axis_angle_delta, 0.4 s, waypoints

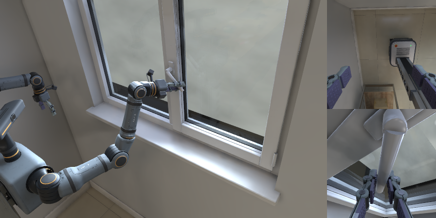R 728 -409 1554, 90 -32 -28, 3 -62 79, 18. L 402 341 1321, 0 0 -100, 0 -100 0, 106. Camera -146 -1064 2209, 61 54 -58, 61 -79 -9

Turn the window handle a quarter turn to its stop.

right position: -0.1 -2.6 5.2; rotation: -1.00 -0.06 -0.02 29.7; gripper: 0.0
left position: 0.0 -0.3 0.1; rotation: 0.56 -0.23 0.79 0.1
